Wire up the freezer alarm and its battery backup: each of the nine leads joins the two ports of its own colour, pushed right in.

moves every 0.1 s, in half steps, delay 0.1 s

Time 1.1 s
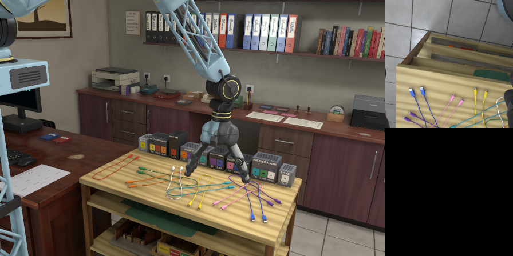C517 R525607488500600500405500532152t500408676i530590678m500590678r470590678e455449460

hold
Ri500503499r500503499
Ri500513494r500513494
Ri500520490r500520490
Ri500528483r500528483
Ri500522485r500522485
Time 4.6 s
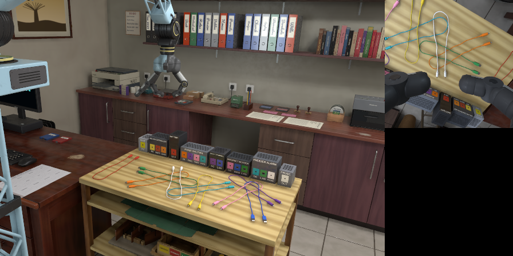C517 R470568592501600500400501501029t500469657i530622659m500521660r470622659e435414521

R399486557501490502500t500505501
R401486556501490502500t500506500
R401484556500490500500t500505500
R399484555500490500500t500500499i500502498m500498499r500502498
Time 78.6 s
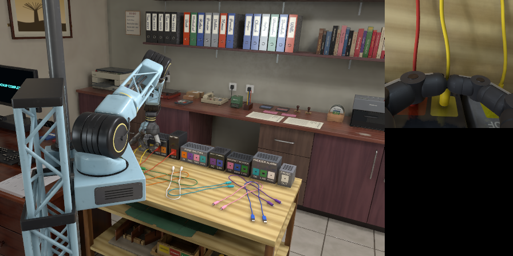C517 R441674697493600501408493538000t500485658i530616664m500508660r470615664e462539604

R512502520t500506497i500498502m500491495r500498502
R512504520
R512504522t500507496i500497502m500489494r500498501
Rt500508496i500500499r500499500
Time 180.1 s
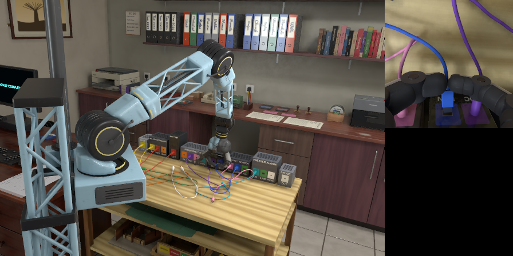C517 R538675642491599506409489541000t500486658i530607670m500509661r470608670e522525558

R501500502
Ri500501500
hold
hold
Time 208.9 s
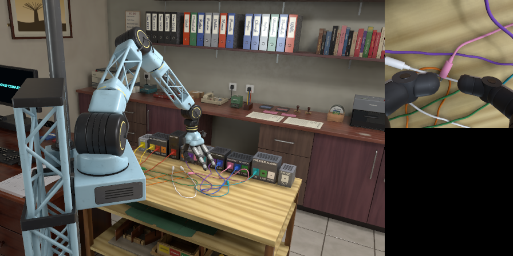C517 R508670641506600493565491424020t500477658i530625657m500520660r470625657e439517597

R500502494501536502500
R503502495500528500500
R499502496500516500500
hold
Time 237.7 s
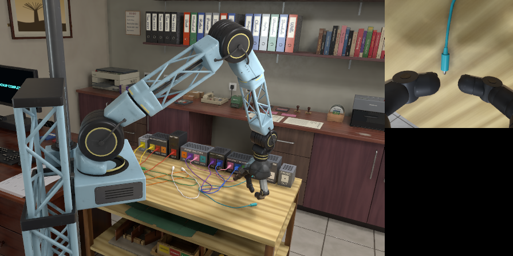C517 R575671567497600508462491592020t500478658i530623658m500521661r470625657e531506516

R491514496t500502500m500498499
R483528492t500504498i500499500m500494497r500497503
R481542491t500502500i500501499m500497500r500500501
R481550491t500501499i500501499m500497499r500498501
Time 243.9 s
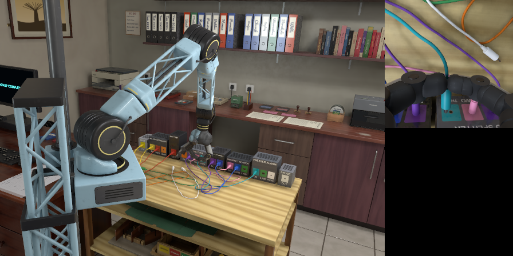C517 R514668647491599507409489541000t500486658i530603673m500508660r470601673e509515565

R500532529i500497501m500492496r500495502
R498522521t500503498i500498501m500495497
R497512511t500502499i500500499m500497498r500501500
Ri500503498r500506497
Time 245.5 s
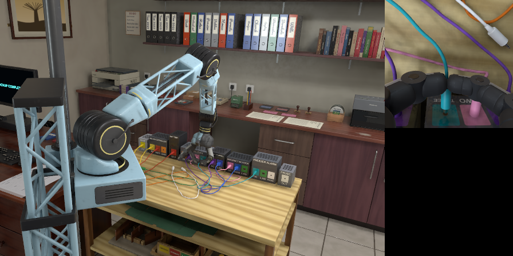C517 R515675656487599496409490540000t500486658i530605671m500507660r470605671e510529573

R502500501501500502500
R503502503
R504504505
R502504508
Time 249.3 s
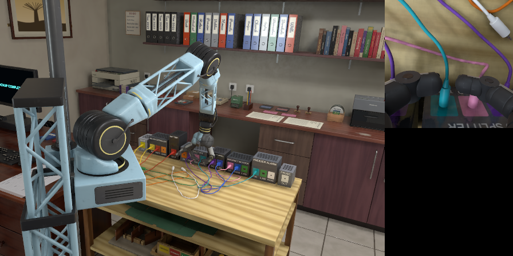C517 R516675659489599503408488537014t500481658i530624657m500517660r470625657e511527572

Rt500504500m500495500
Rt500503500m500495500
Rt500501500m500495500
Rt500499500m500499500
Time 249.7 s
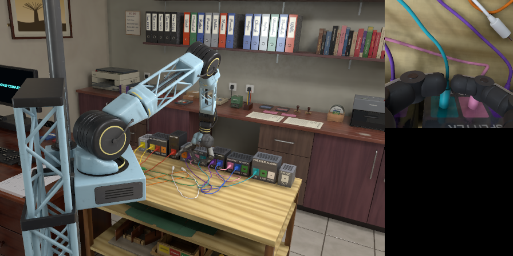C517 R516675658489599503408488537002t500486658i530624657m500511660r470625657e511528572

Rt500503497i500499501m500494496r500497502
Rt500510494i500497503m500485490r500493506
R501498502t500516490i500495505m500477483r500493506
R501496504t500517490i500492506m500476483r500492506
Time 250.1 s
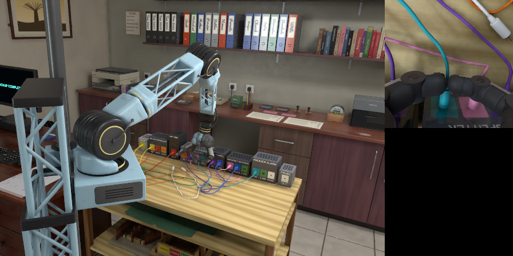C517 R516675658489599503408488537000t500486657i530623658m500508659r470620660e511528572

R504496507t500517489i500492506m500475482r500492506
R505496511t500517489i500492506r500492506
R508496514i500492505m500474481r500492505
R509496518t500517488i500492505r500492505
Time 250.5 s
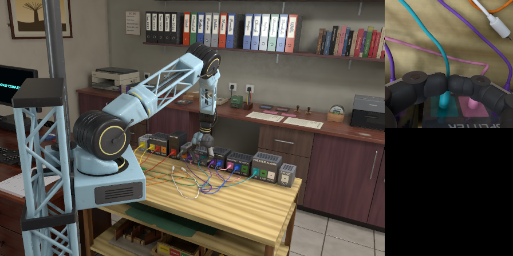C517 R516675659489599503408488537000t500488658i530614665m500508660r470611667e511528572

R510496522i500492505r500492505
R511496526i500493504r500492505
R514496529i500493504r500492504
R515496533i500493504
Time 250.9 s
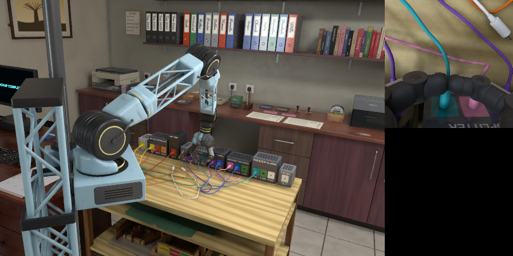C517 R517675659488599502408488538000t500488658i530604671m500508660r470601673e511529573

hold
R512496530i500494503r500496501
hold
hold
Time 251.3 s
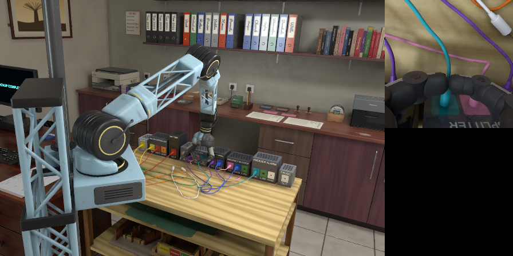C517 R517675659488599502408488537000t500488658i530597675m500509660r470596675e511530573

R507498519t500515490i500501500m500476483r500502500
R505498509t500507494i500512494m500488491r500513494
R501498504t500496499i500518490m500503498r500518490
R500498500t500493501i500521487m500509500r500516490
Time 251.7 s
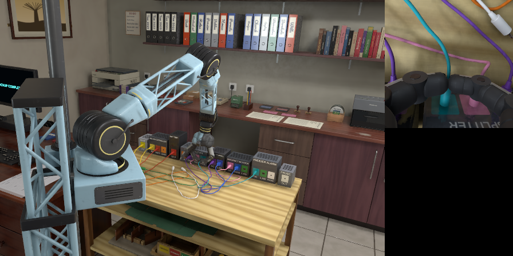C517 R517675659489599503408489537000t500487658i530602673m500509660r470602673e511528572

R499496498t500492501i500518487m500510501r500516489
R499494498t500493501i500512490r500513491
Rt500496500m500503501r500510492
Rt500499500
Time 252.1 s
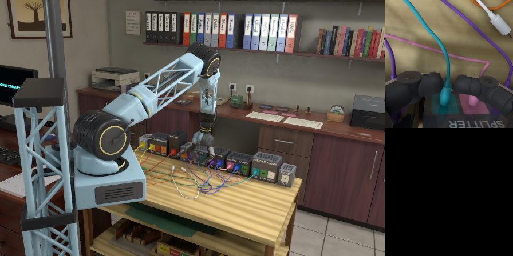C517 R517674659489599503408488537015t500480658i530623658m500518660r470622659e511527572

R499500498t500501500m500499500r500502498
Rt500501500r500504496
hold
hold
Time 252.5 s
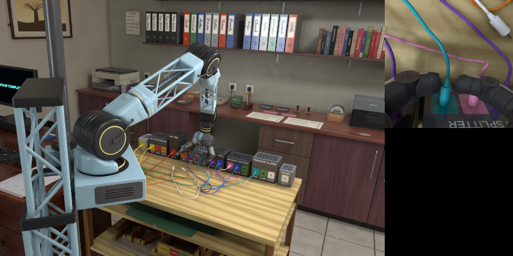C517 R517674659489599503408488537014t500480658i530625657m500517660r470622660e511527572

R499490498
R496482495t500499500m500502500r500503497
R489474491t500497500m500503500
R482472486500498500500
R477478485500490500500
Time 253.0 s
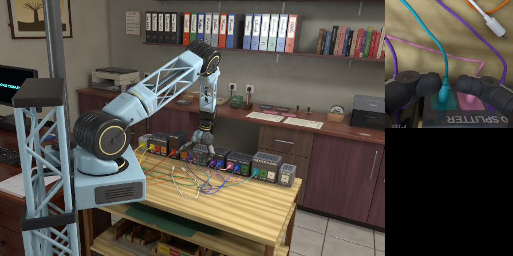C517 R515670658489599504408488537018t500479658i530625657m500519660r470621660e510523570

R476488490500480500500r500503497
R475498492500470500500
R476500494499464498500
R471500491499458498500r500503497
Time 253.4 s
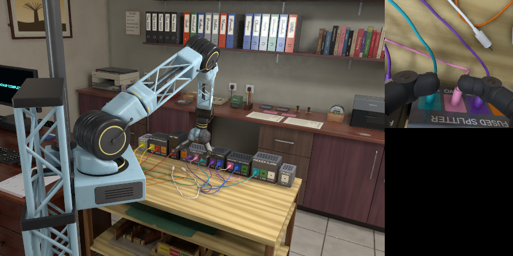C517 R510668656489599502403489522020t500477658i530625657m500520660r470620661e510521569

R467502492499452498500
R467504492499446498500r500503497
R465504493500446500500r500503497
R465506493500446500500r500503497
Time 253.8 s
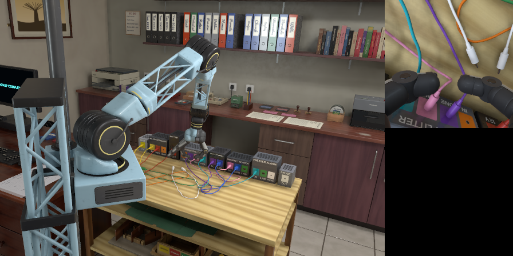C517 R504668654490600498401490486020t500477658i530625657m500520660r470618662e510522569

R465508493500448500500r500503497
R469506494499454498500r500503497
R472504495501460498500
R478504496502468499500r500505496
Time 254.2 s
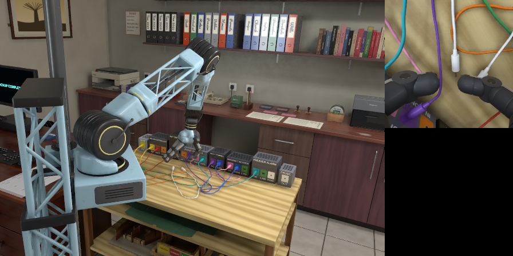C517 R497670653492600495412491453020t500477658i530625657m500520660r470616665e510523570

R482504497500476500500r500506495
R489502499500486500500
Rr500505496
Rr500505496
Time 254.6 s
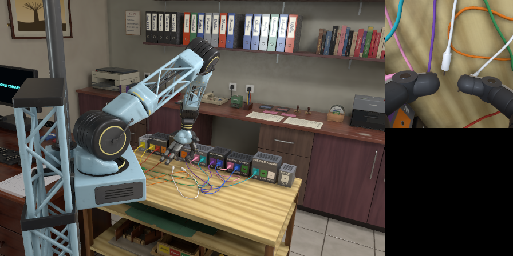C517 R494671652493600495421492440020t500477658i530625657m500520660r470619662e510524571

Rr500505496
R502500499500502500500t500501500r500503497
R503506497500510500500
R505512495500520500500
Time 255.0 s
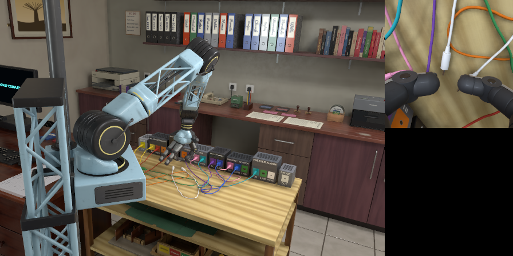C517 R494671652493600495420492440020t500477658i530625657m500520660r470623659e510524571

R504518493501528498500
R502520493501534498500
R502522491501536498500
R504522493501536496500
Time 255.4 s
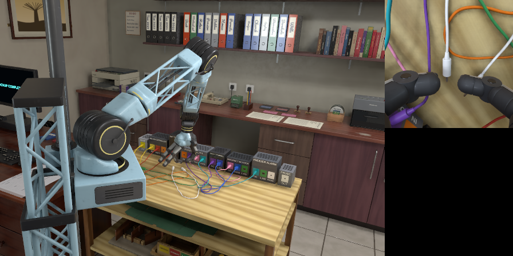C517 R495674651493600497409493459019t500478658i530625657m500520660r470624657e508523572

R503520495501532496500
R503518495501528498500
R503526495501518498500
R503532495502508499500
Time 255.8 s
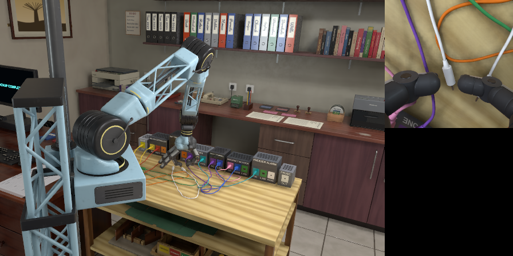C517 R496679650495600499402495480019t500478658i530625657m500520660r470624657e505523575

R501530498500502500500
R503522497
R501512498
R501504496
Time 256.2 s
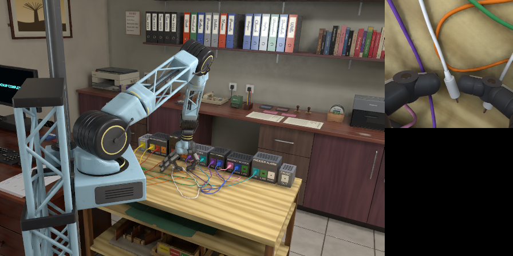C517 R496685649496600499402495482019t500478658i530625657m500520660r470624657e505526576

R505502488
R508502483
R506504486t500499501
R504506491
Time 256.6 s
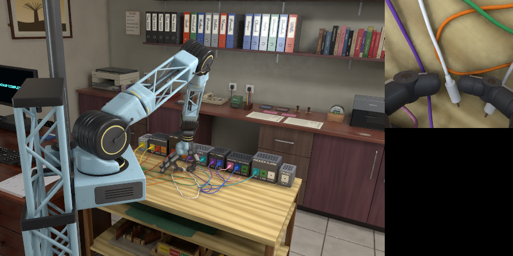C517 R497685648496600499402496482018t500479657i530625657m500520660r470624657e505525575

hold
Rt500498501
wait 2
R502504493
R502504491t500500501m500498500
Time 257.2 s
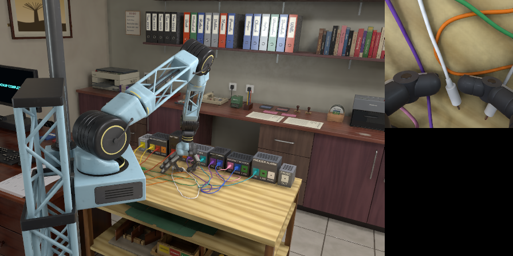C517 R497685647496600499402496482019t500478657i530625657m500520660r470624657e505525575

Rt500504501m500495500
hold
Rm500495500
R501502496t500503500m500495500
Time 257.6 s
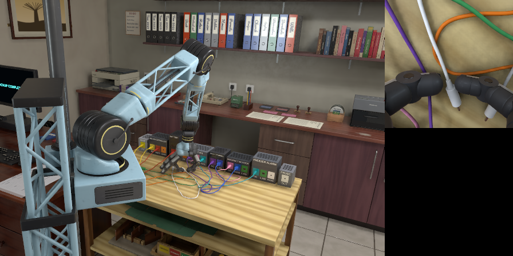C517 R497685647496600499402496482010t500482657i530625657m500516660r470624657e506525575

Rt500503500m500495500
Rt500503500m500495500
Rt500503501m500495500
Rt500503501m500495500
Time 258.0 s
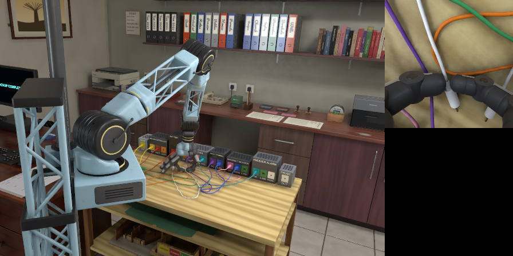C517 R497685646496600499402496482002t500485657i530625657m500511660r470624657e506525575

Rt500499501m500495500
Rt500501499i500499501m500497498r500499501
Rt500503498i500496504m500494496r500495504
Ri500494505r500493506
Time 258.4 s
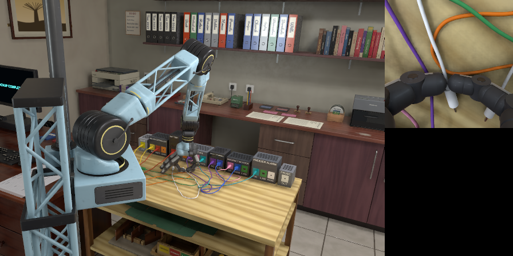C517 R497685647496600499402496482000t500485657i530624657m500509660r470623658e506525575

R499494498i500493506r500492506
R499486498i500492506r500492506
R500476500i500492506r500492506
R500470500i500492506r500493505
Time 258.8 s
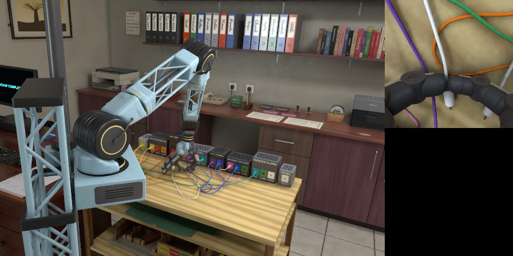C517 R497682646496600499402496482000t500486657i530615665m500508660r470613666e506523574

R500460500i500492505m500496498r500492505
R499458498m500497499r500495503
R500470500t500502499
hold
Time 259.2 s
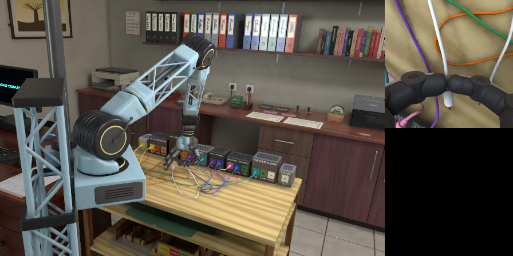C517 R497675646496600499402496482000t500486657i530607670m500508660r470607670e505518571

hold
hold
R507480496500502500500
R515460494500504500500
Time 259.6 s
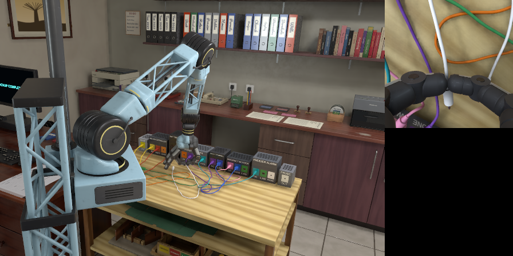C517 R498674646496600499402495482000t500486657i530607670m500508660r470606670e505518570

R526440489500508500500m500496498r500501500
R535432484501510502500m500497498
R555430475501512502500
R574434467501514502500t500502499m500497498
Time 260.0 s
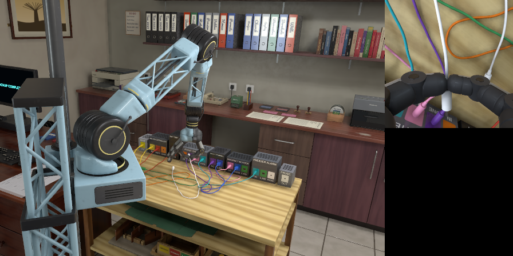C517 R503662644495600500401495488000t500486657i530607670m500507660r470608670e506511564

R589448461501514502500t500503499i500498501m500496498
R596466457501514502500t500502499m500497498
R603484453501514502500t500503499m500496498
R603494451501514502500t500502499m500497498
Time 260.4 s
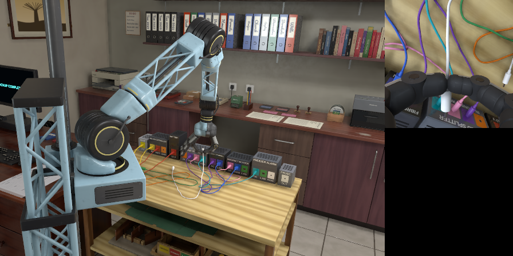C517 R522653636494600501400494498000t500487657i530605671m500507660r470608670e512505552

R603500451501514502500i500501500r500501499
R603500453501514502500
R605500453500516500500
R603500451500516500500i500501499r500499500
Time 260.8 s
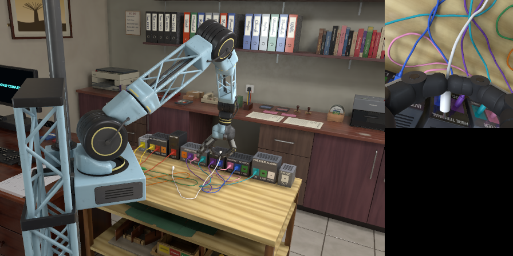C517 R546653625493600502401493509000t500487657i530606670m500507660r470608669e523508540

R603500451500514500500
R603500451502514501500
R605500451502514499500
R603500453502514499500
